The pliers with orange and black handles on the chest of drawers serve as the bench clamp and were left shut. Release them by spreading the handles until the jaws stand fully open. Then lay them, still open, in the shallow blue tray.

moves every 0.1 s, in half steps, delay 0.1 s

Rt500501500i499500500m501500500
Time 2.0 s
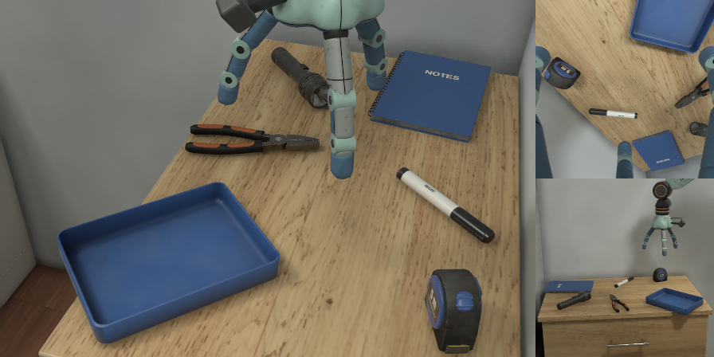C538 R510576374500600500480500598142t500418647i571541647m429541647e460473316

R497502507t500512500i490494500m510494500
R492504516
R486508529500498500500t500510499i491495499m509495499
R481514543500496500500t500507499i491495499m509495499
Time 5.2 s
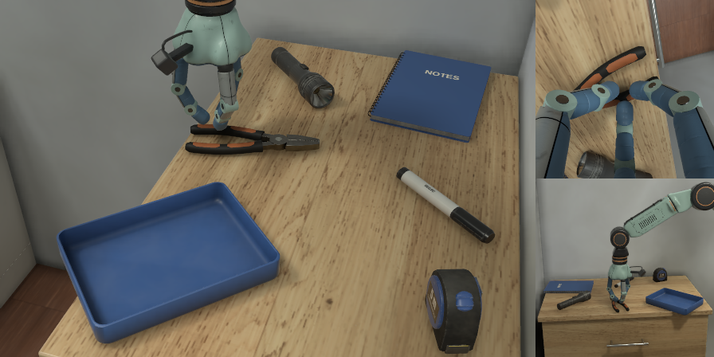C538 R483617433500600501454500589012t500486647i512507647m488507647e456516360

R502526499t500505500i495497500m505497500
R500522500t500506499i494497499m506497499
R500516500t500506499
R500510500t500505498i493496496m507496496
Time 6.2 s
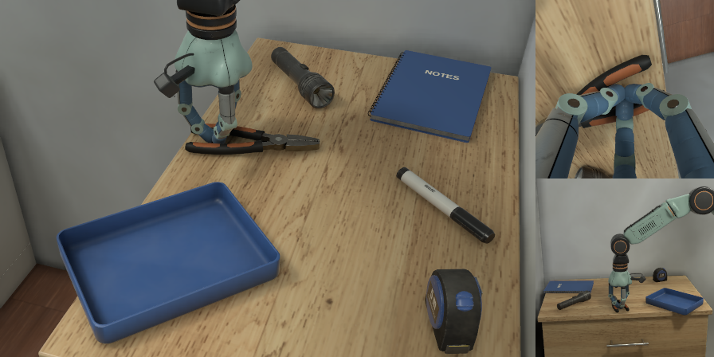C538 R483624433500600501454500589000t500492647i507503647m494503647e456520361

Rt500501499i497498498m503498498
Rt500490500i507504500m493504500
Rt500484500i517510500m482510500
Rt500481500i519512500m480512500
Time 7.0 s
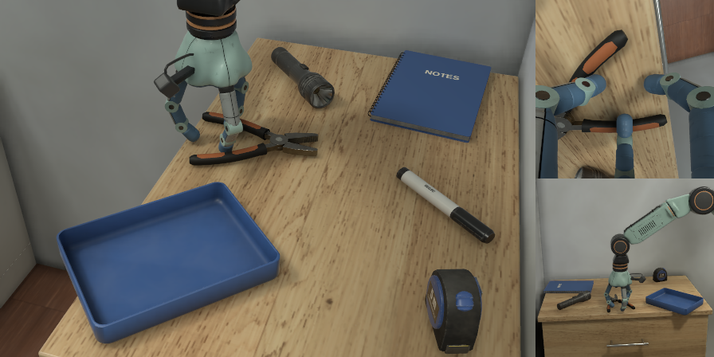C538 R483624433500600501454500589046t500471647i526515647m472516646e456520361

R500494500
R500486500t500497500m498502501
R501478502500504500500m500501501
R503470500500510500500m503498501
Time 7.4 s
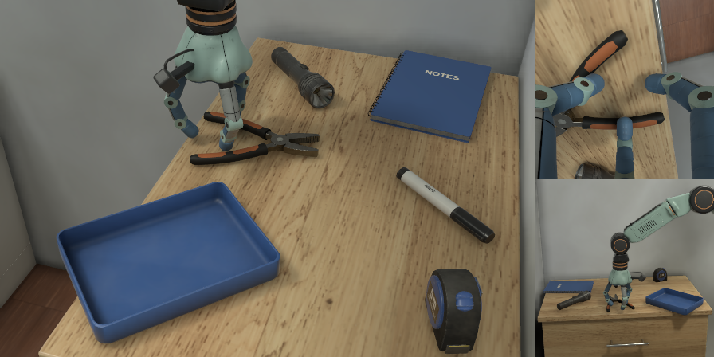C538 R483622433500600501455500589050t500469647i527516647m468518646e456519361

R508472504500520500500m504497500
R513484508500528500500t500501500
R517492510498532501500m502499500
R517496510498534501500
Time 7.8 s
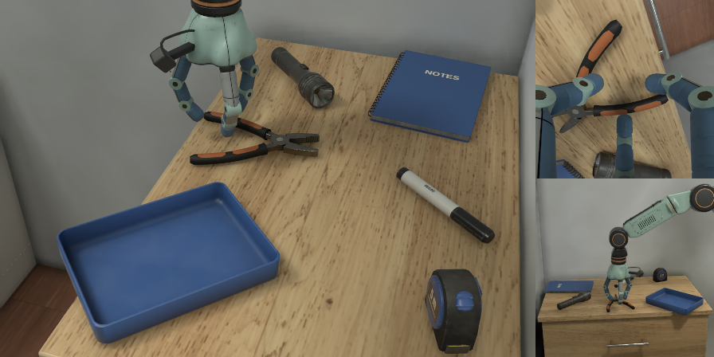C538 R485617435500600500470500595047t500469646i527516647m472516646e457518360

R516496508500534500500
R515498507500534500500
R516498508500534500500
R516500508500534500500
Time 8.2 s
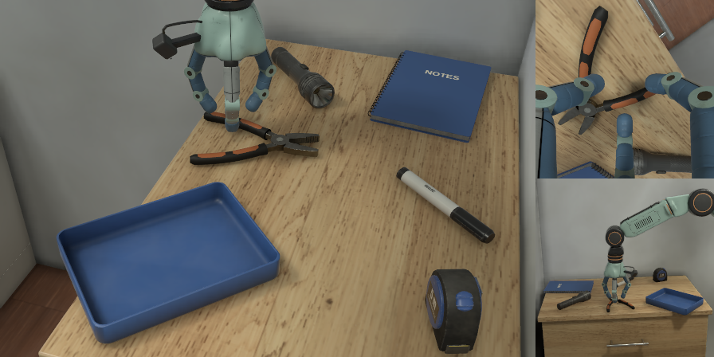C538 R489616436500600500496500600047t500469646i527516647m472516647e458522361

R516502508500534500500
R516500508499534498500
R516502508499534498500
R516504508500532500500
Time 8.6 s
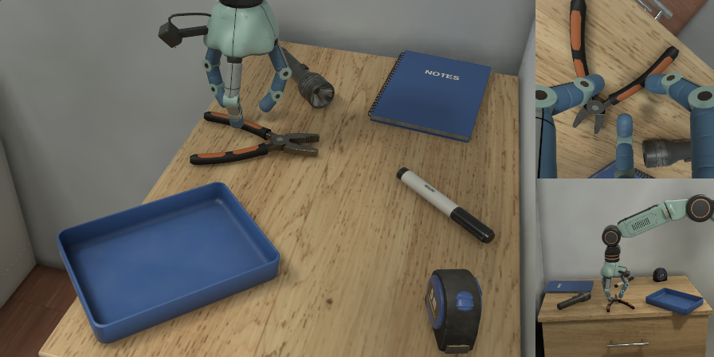C538 R492616438500600499522501597046t500469646i527516647m473516647e459527362

R516506508502532499500
R516508508502534499500
R515510507500530500500
R512512506500524500500
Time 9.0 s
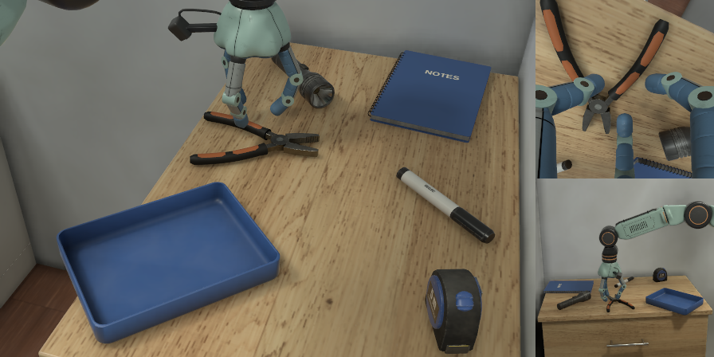C538 R496617440500600500546500589046t500469646i527516647m473516647e460533363

R505512504500516500500
hold
hold
Rt500501500i498499499m501500500
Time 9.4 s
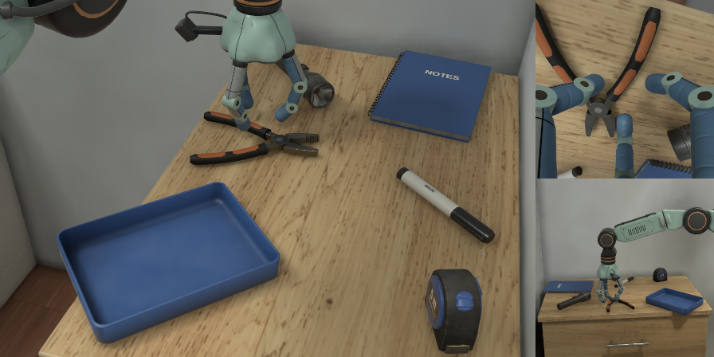C538 R497619440500600499554500584046t500469646i527516647m473516647e460539364

R501500502t500502499i496497498m503498499
R503502500500502500500t500509497i488492495m512493496
R504506499500504500500t500504499i495497498m505497498
R506508501502504499500t500509498i489494496m512493496
R504510499503504500500t500500501i500500501m501499501
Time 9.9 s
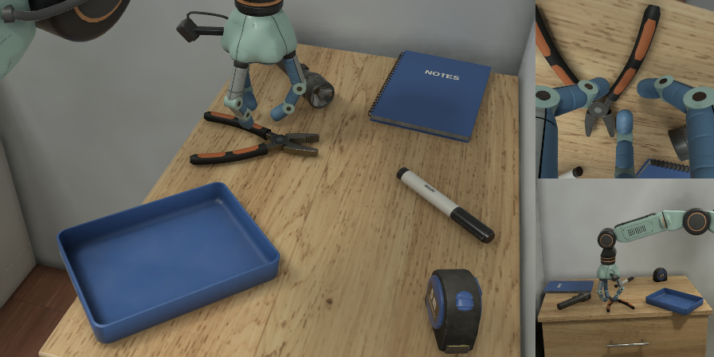C538 R497620440500600499556500583030t500475644i518510644m480511644e460540364

R502510499501506502500t500496502i507504503m495503503
R503510500
R501510502500502500500
R500512500500502500500
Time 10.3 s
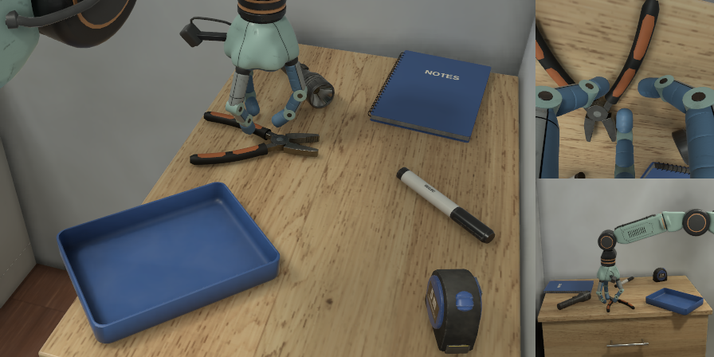C538 R498622440500600500558500581035t500474646i522513646m478512646e461541364

R500510500
R500510500
R500512500
R500510500
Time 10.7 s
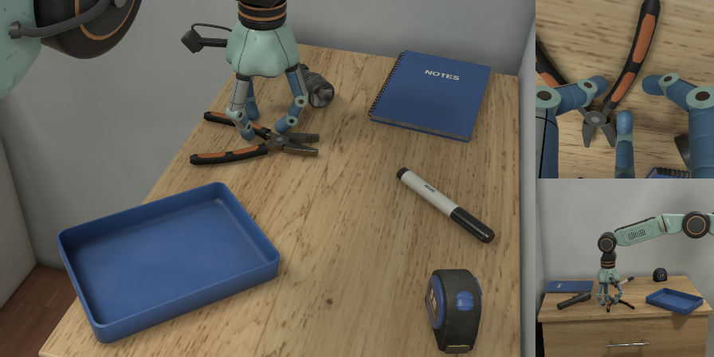C538 R498624441500600500559500581039t500472646i524514646m476514647e461543364

R500500500
Rm499501500
hold
hold
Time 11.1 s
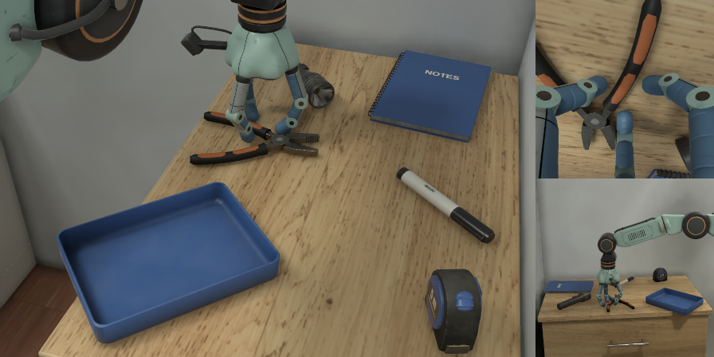C538 R498625441500600500559500581039t500472646i524514646m476514646e461543364

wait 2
Rt500502500i499499500m501499500
Rt500505500i496498500m504498500
hold
Rt500505500i496498500m504498500
Rt500505500i496498500m504498500
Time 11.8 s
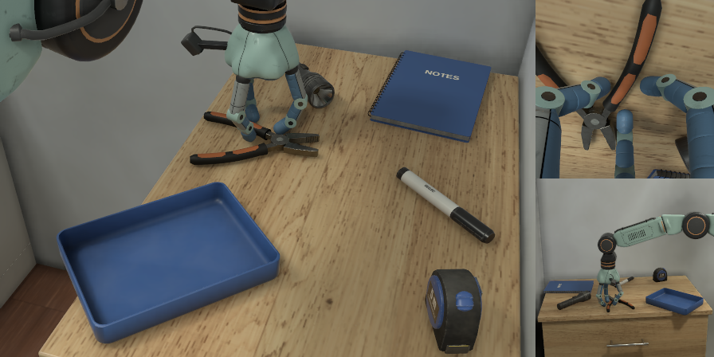C538 R498625440500600500559500581033t500476646i521513646m479513646e461543364

Rt500505500i496498500m504498500
Rt500499500i496498500m504498500
Ri496498500m504497500
Ri496498500m504497500
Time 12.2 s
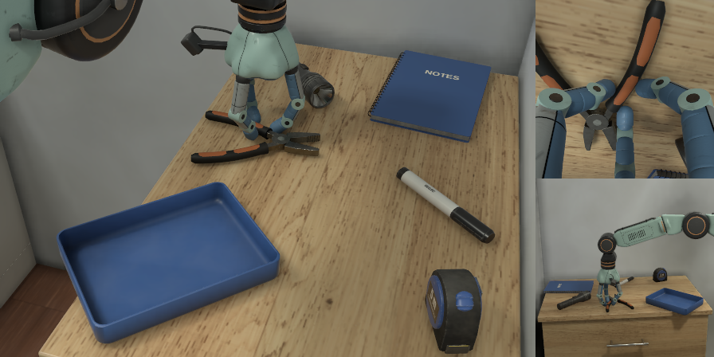C538 R498625440500600500559500581024t500480647i517510646m483510646e461543364

Rt500499500i496497500m504497500
Ri496497500m504497500
Ri496497500m504497500
Ri496497500m505497500
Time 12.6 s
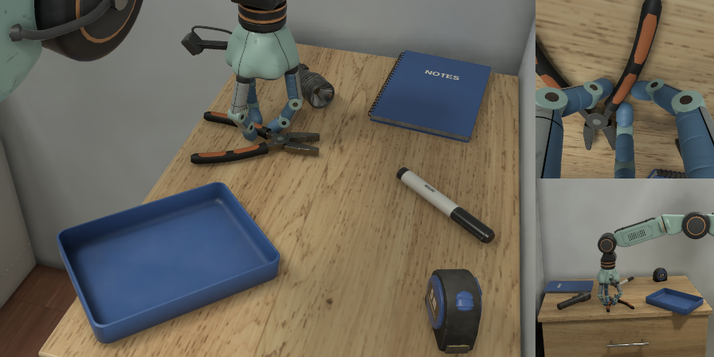C538 R498625441500600500559500581019t500478647i513508647m487508647e461543364

Ri495497500m505497500
Ri495497500m505497500
Ri497498500m506496499
Rt500502499i497498498m504498498
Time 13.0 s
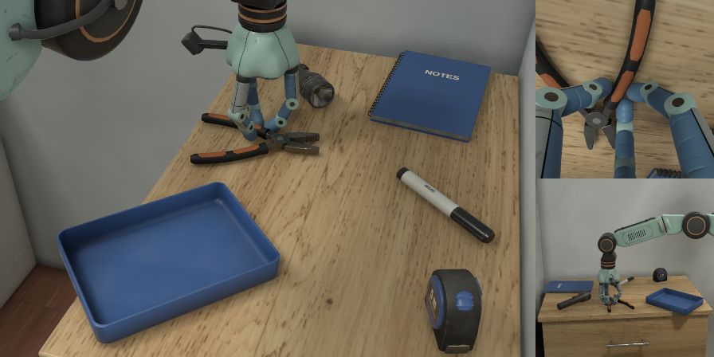C538 R498625441500600500559500581014t500477647i509505647m490506648e461543364

Rt500512496i488493492m513492492
Rt500520491i479487484m521487484
Rt500524488i475485479m525484479
R500500500
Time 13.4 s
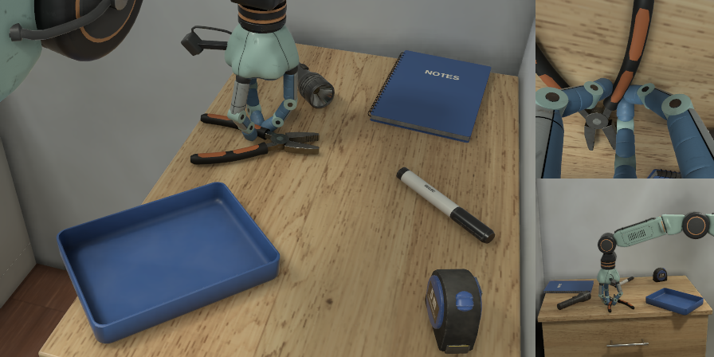C538 R498625440500600500559500581007t500479646i506504646m494504646e461543364

Ri476485480
hold
Ri476484480
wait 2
R500492500m525484478
R500482500
R499460498
R498440494t500523488i477484481m525485479
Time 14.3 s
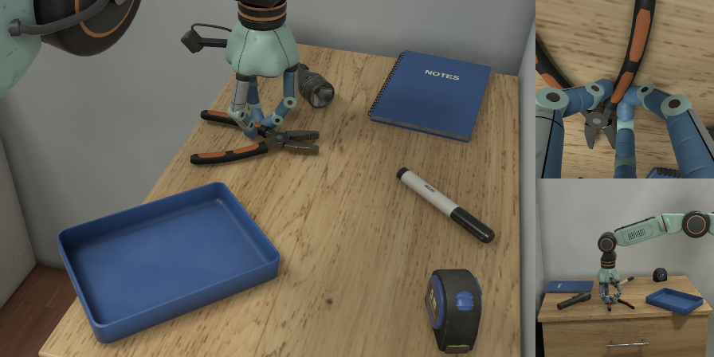C538 R498623440500600500559500581007t500479646i505503645m495504646e461542364

R492426479500496500500
R484424457500492500500
R476438436498490501500
R470460420498488501500
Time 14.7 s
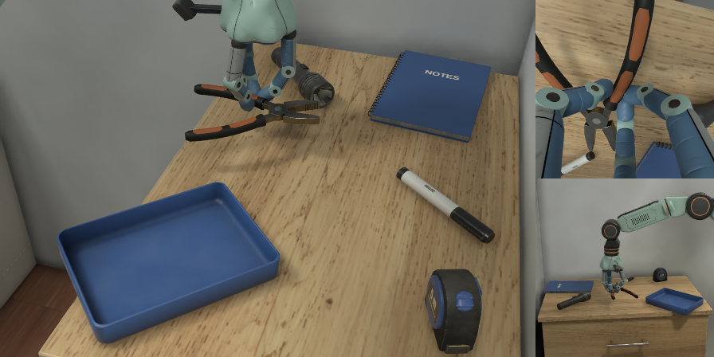C538 R496609436500600501557499582007t500479646i505503645m495504646e461521360

R466476411498484501500
R466486407498484501500
R467494406497484500500
R466500407497484500500
